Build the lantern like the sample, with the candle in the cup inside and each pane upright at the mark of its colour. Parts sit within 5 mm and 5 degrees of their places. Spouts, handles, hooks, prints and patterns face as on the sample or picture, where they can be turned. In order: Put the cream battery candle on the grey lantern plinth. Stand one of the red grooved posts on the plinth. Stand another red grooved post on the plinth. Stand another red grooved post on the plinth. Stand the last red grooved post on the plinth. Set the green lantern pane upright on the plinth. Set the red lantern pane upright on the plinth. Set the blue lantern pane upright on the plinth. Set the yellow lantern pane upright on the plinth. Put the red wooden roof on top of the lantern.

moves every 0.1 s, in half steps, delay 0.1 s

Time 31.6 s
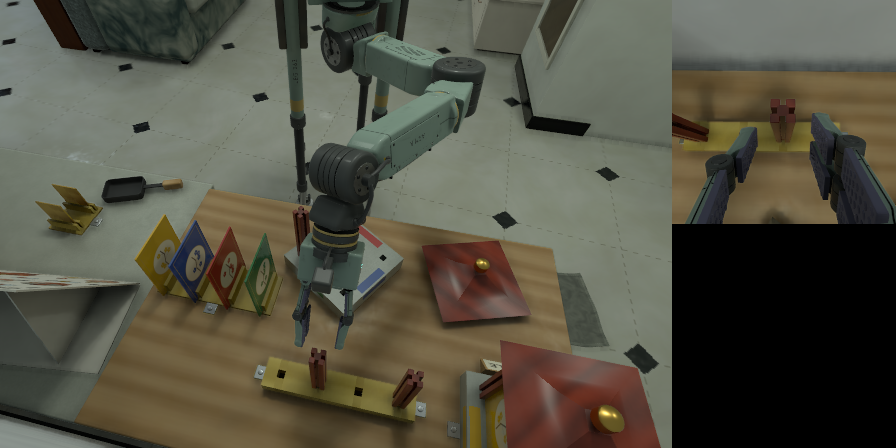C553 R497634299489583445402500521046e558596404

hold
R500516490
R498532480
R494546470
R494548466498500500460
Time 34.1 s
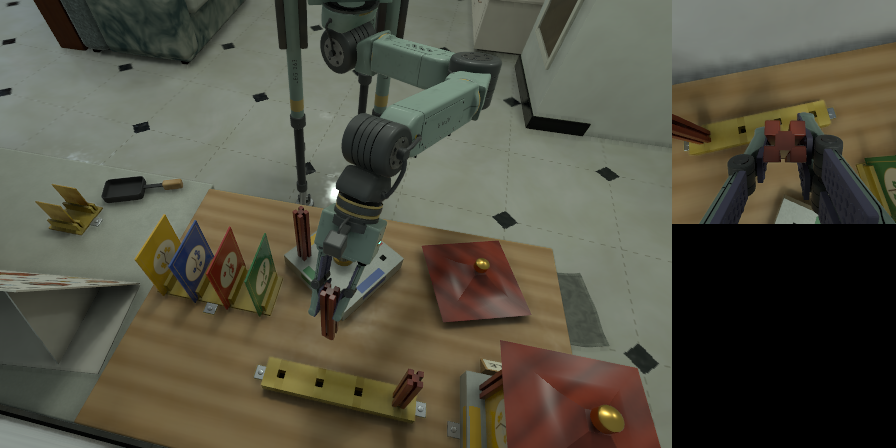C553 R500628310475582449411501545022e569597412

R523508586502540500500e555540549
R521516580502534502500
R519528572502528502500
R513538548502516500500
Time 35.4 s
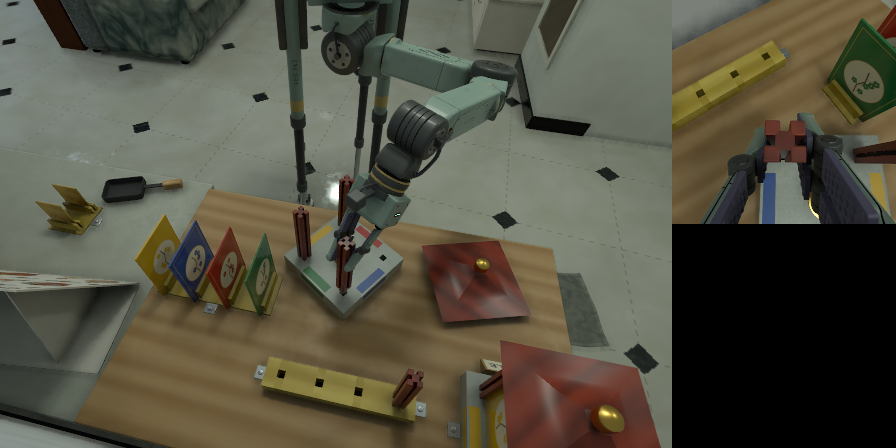C553 R506636335459583462431500573022e585610427

R504512500
R500520500
R500522500
R500524500
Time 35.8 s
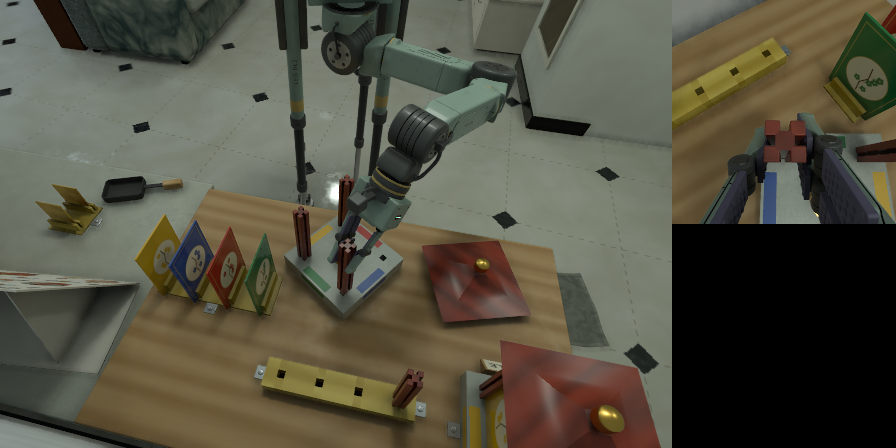C553 R507639335459583462431500573022e585611428

R500528500
R500530498
R498532498
R498530498
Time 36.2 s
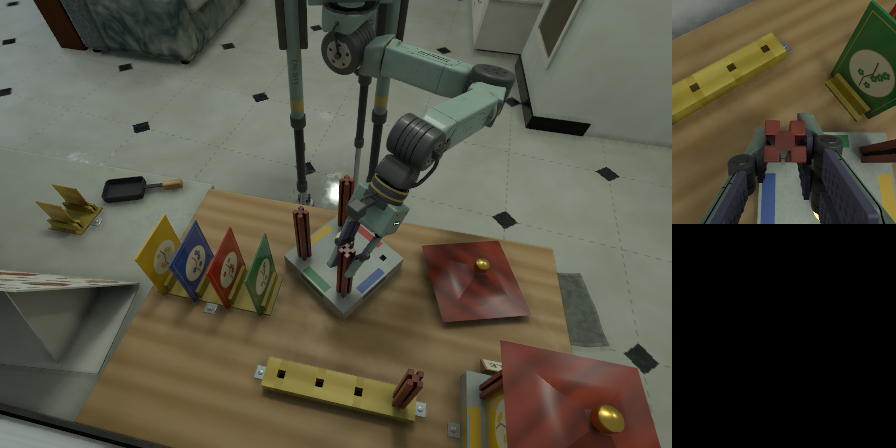C553 R507643335459583462431500573022e586613428

R498528498
hold
hold
R498518498
R500510498500500498519
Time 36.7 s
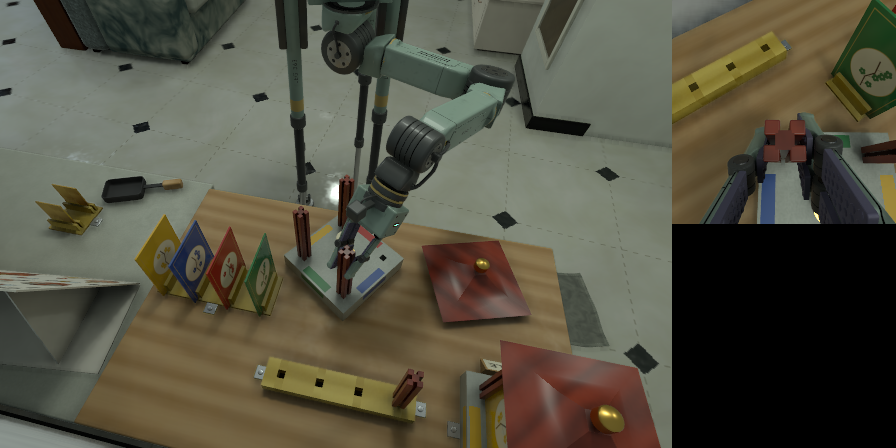C553 R507643335459582461431500572022e585614428

R500508498
R498502498500500500500
R498496502
hold
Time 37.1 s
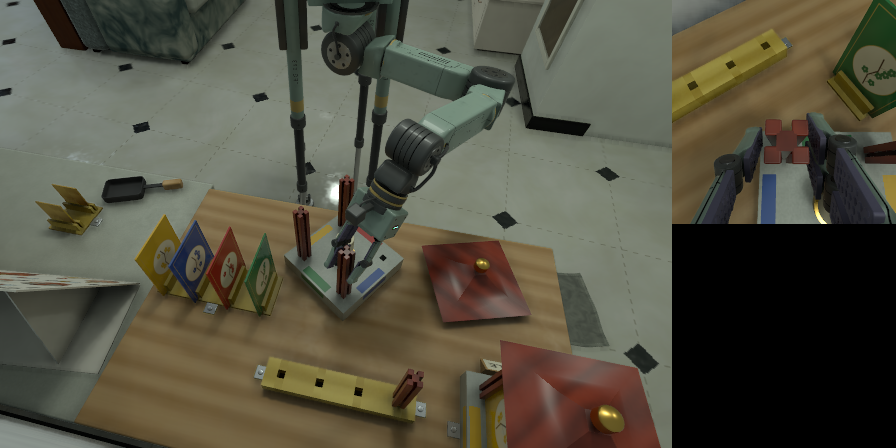C553 R507644334459583462431500572041e585614428

hold
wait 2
R500482500
R500460500
R500430500
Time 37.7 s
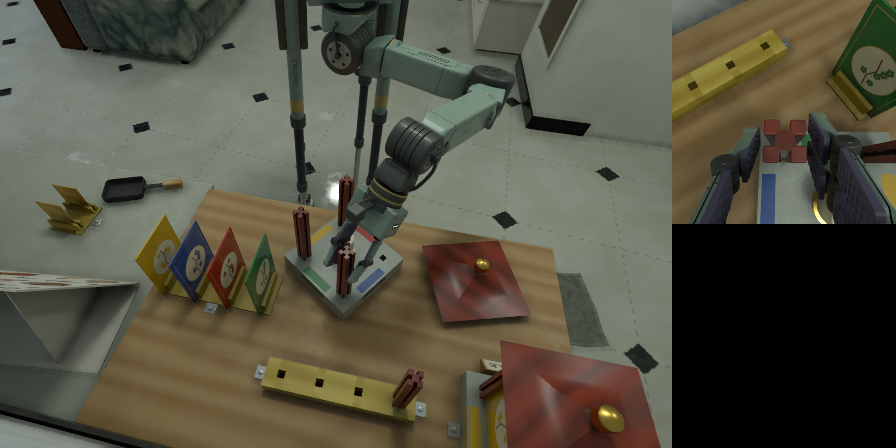C553 R507643335459583462431500572041e585613428

R502414498500500500505
R506416492
R510432484500498500500
R520454464500490500500
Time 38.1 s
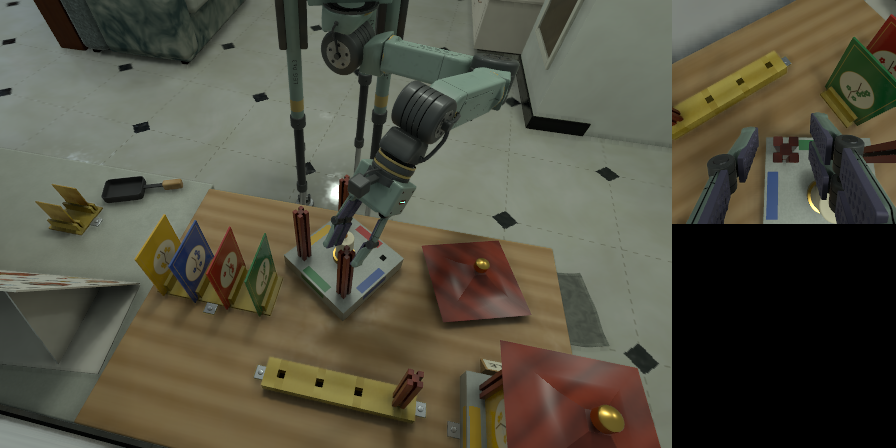C553 R507627334459583462431500572046e584604427

R531474446500482500500
R543486429500474500500
R549494419500466500500
R551500415500464498500
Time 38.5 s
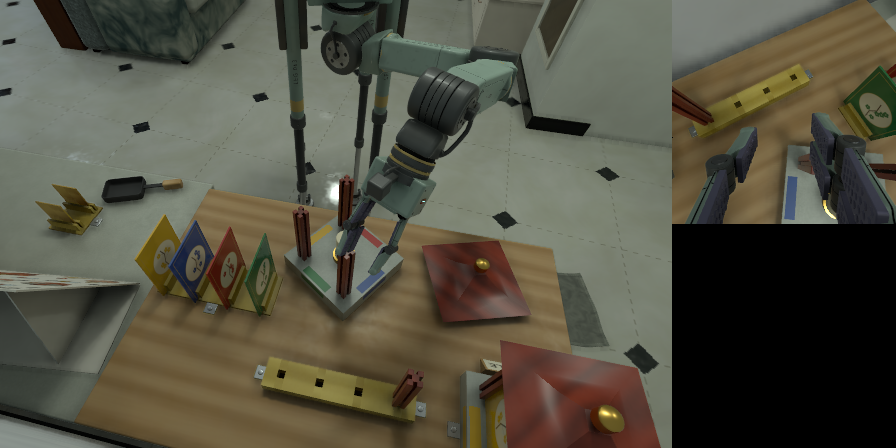C553 R514619323464583457423499564046e580599423

R551504415500462498500
R551514415500462498500
R551526417498462498500
R543546429498466498500
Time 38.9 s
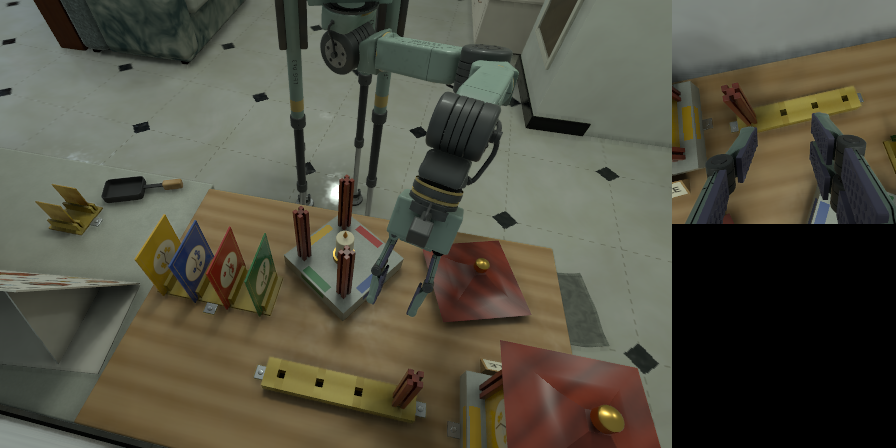C553 R525620306477584450409499541046e573595416

R533562442498470500500
R517560458498482500500
R508546472
R502526486
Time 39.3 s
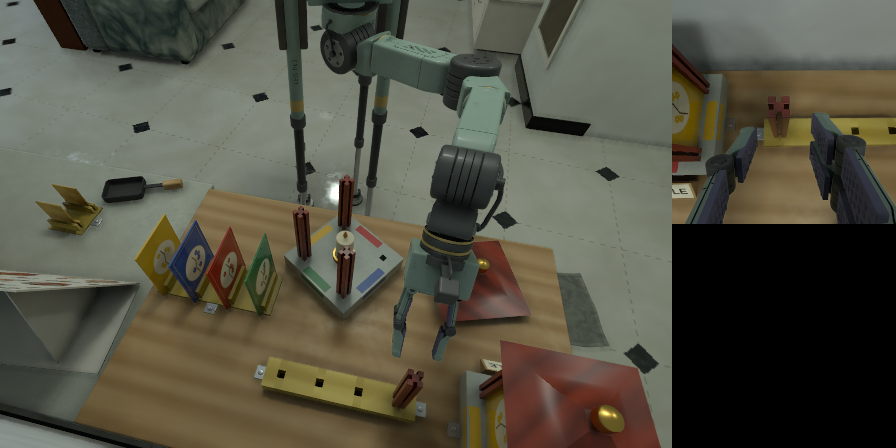C553 R532631293487584447402499522046e567598410

hold
hold
hold
R496514490500498498500
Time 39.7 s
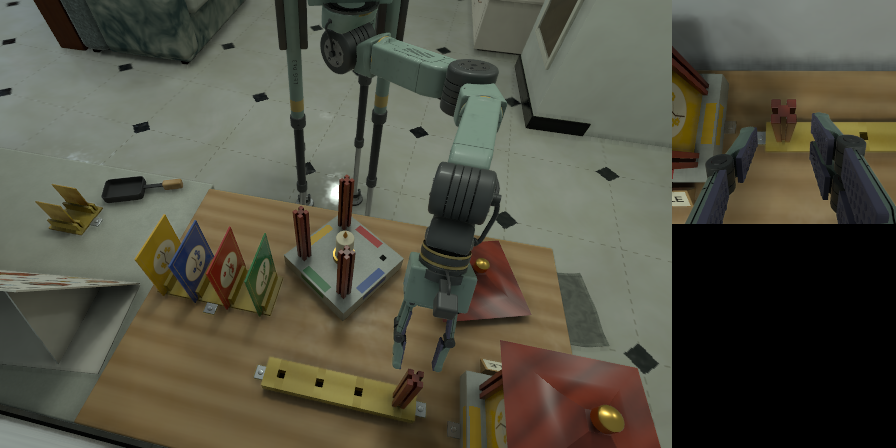C553 R532634291488583446402500522046e567600409

R494532480
R492546472
R494552468500500500460
R494544472500500500460
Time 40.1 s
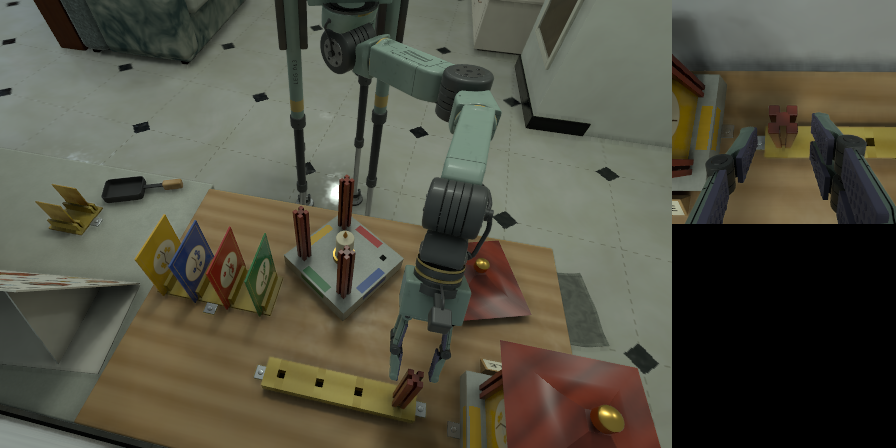C553 R531639288489584446402501521046e564602407

R496528482500500500460
R498514492498500500460
R500506498498498500465
R502500500
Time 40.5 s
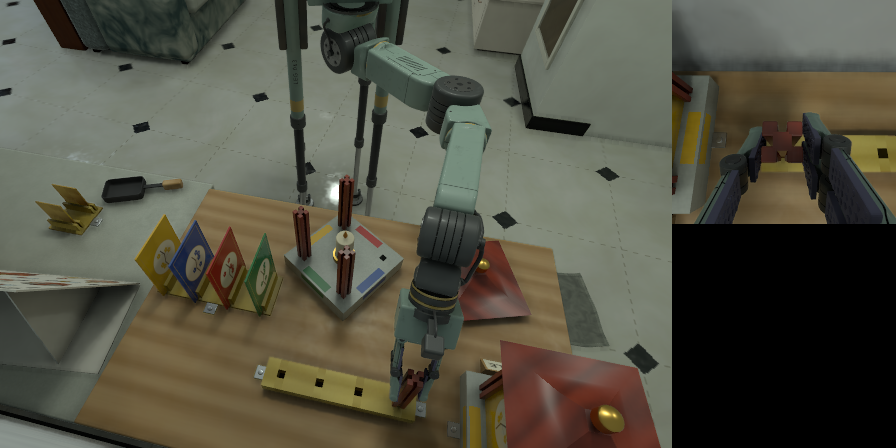C553 R530646283489583446402500521027e560606404

hold
hold
hold
R500482500
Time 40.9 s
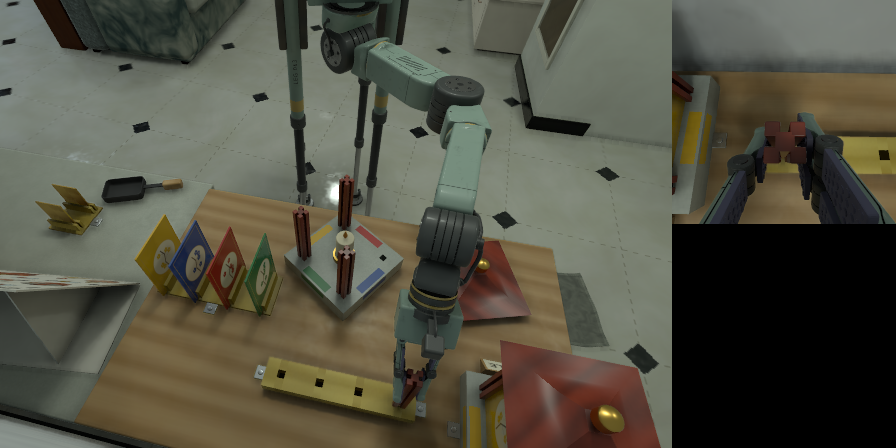C553 R531647283489583446402500520022e560606404

R500460500
R498436504
R498428514
R498436536500494500500
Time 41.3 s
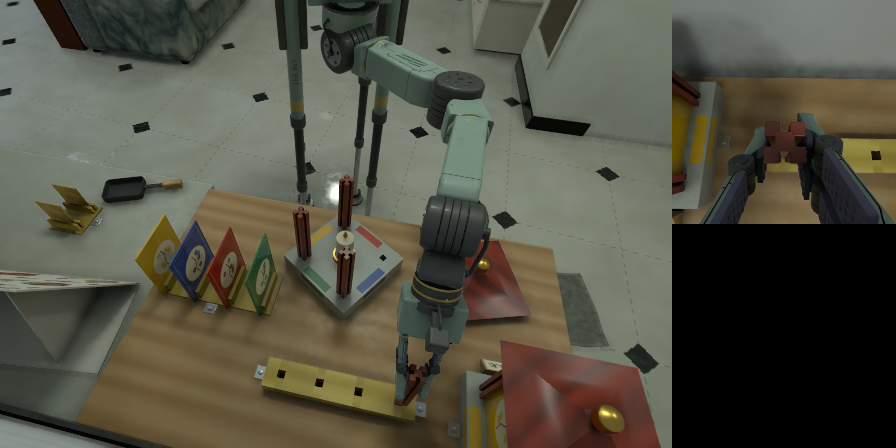C553 R531639284489583446402500520022e560603404

R501458560502484500500
R501476574502474500500
R501484582502468500500e549472547
R501492584500466500500
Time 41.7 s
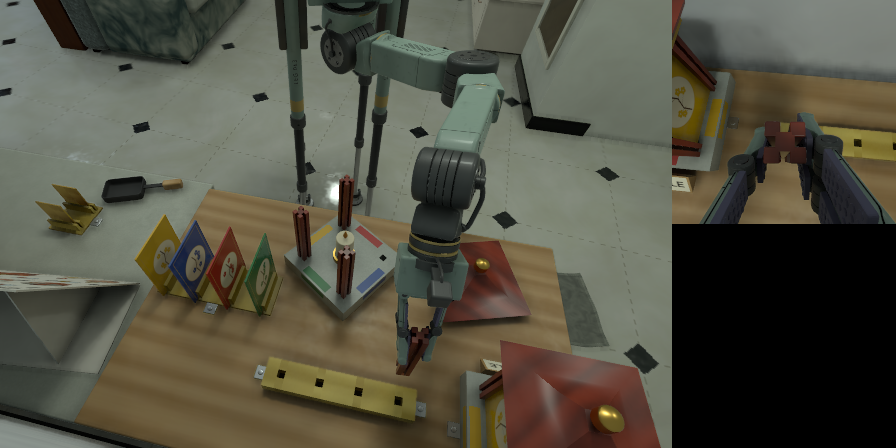C553 R530629295496583445400501509022e567595411

R501496584500464502500
R499498586502462502500
R499500584504462500500
R499500586502462500500
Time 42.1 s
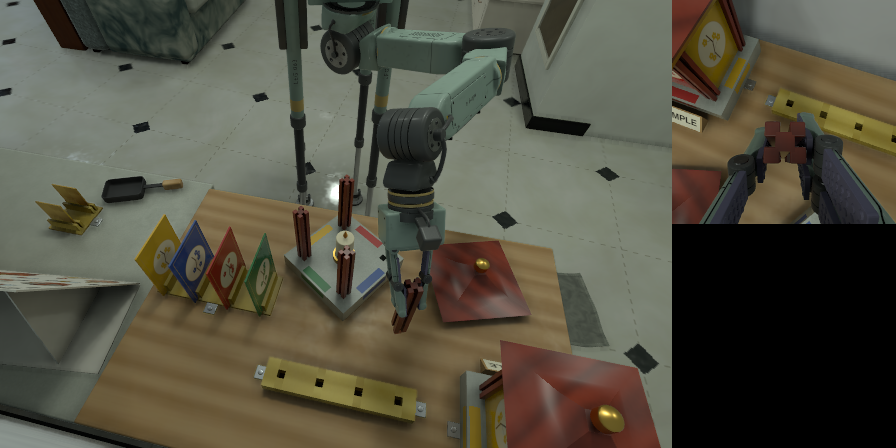C553 R530627310508583444401500487022e575589421

R501502586502462500500
R501502584502462500500e510484522
R501504586502462500500e512506512
R499506584502464502500e510508508
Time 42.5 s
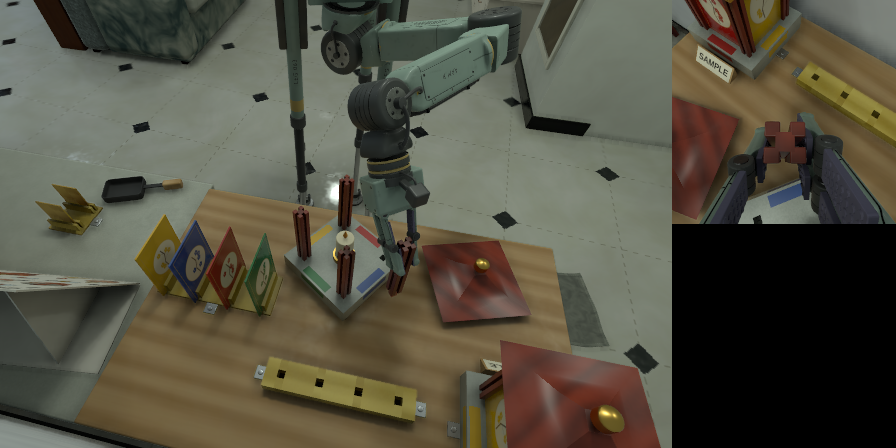C553 R530627331524583450410500457022e578583427

R499510586502462502500
R499518584502468500500
R499526578502476500500
R501536554502486500500
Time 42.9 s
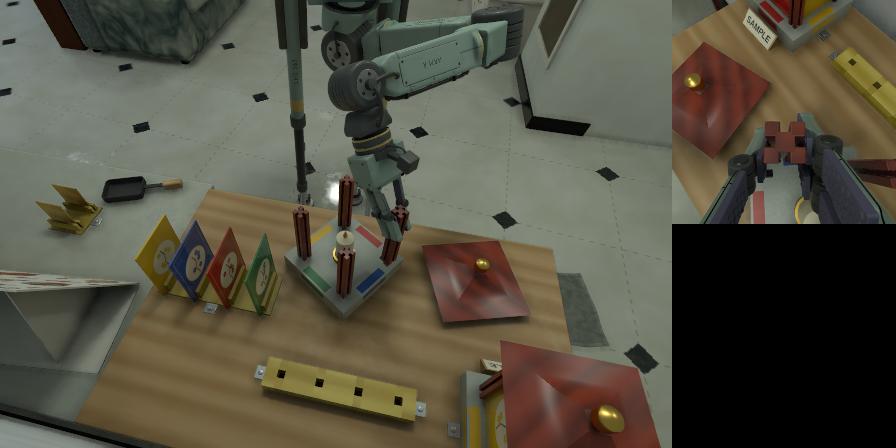C553 R529629349535583457423500436022e580583430

R500538528502494500500
R498526510
R498508502
hold
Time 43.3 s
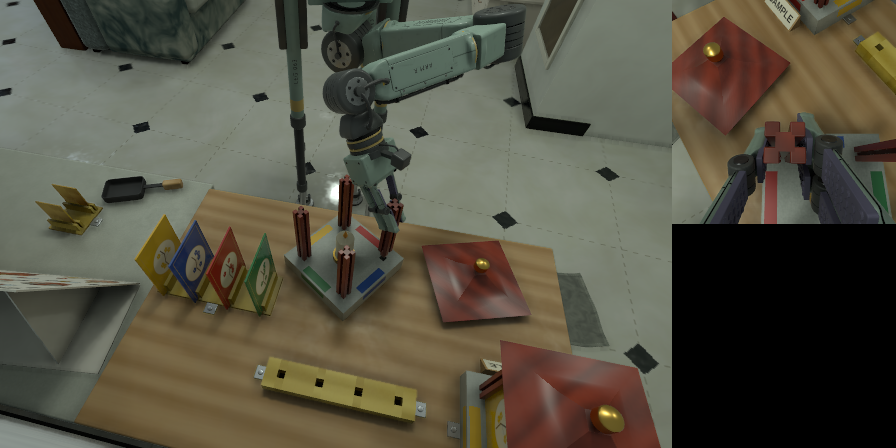C553 R529636356538583460427500431022e581584431

hold
R500502498498500500500
R502506498498498502500
R502512500
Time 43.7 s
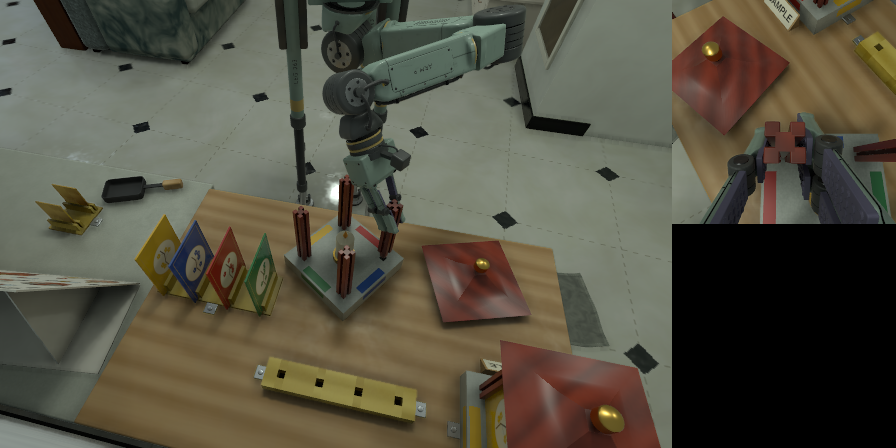C553 R529636356538583459427500431022e581584431

R500518500
R500522500
R500524500
R500526500
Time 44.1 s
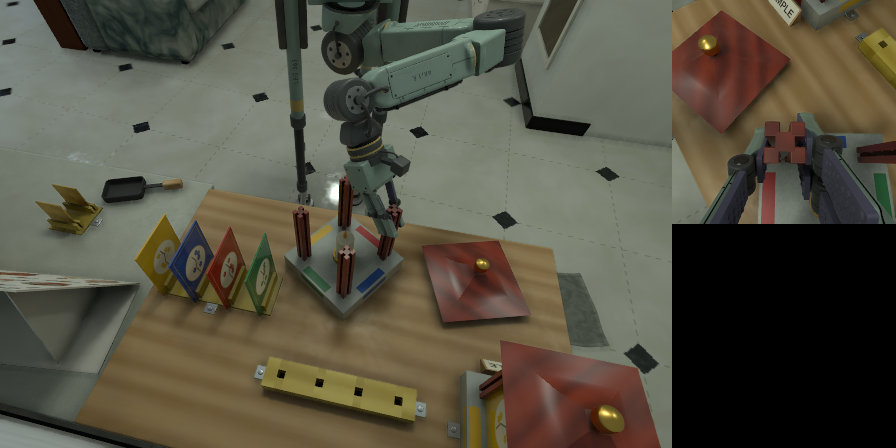C553 R530640356538583460428499431022e582586431

R500528498
R500528498500500500500
R502526498
R502528498
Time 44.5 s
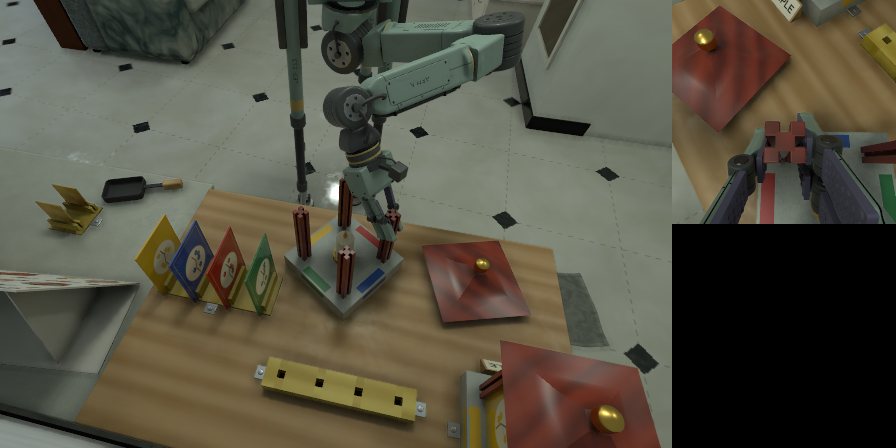C553 R529643356538583459428499431022e582587430

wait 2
R502516498
R502506500502502502519
R502504500
hold
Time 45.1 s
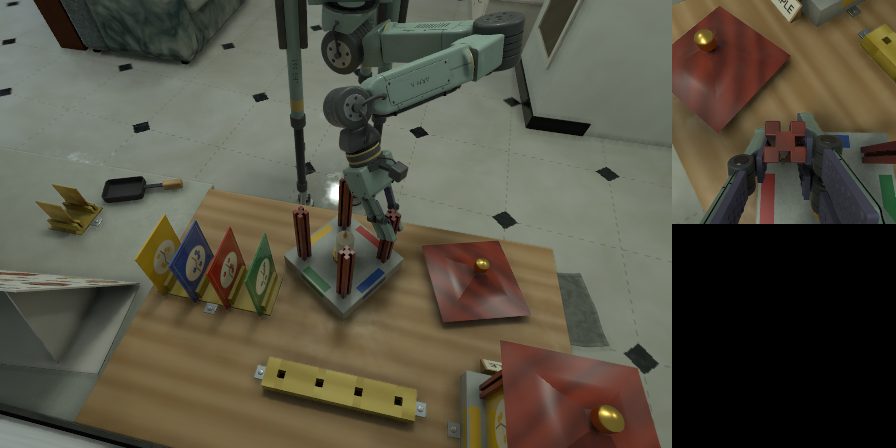C553 R530643356538583459428499431022e582587430

R500498500
hold
hold
hold
